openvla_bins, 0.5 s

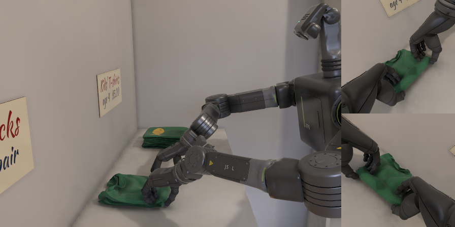R -16 225 1063, -12 98 15, -99 -11 -5, 27, tips 15 25 124, 21 68 126, 4 68 125, -13 67 122, -27 69 109. L -28 252 938, -13 88 45, 87 32 -37, 27, tips 15 -26 124, 21 -68 125, 4 -68 125, -12 -67 122, -28 -69 109. Base. Camera 459, -3 -98 -21

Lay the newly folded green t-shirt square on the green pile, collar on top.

124 128 128 129 126 145 36 128 130 128 128 122 128 128 122 128 128 120 128 128 121 128 124 128 130 129 122 142 35 128 124 128 128 135 128 128 135 128 128 136 128 128 135 128 128 128 128
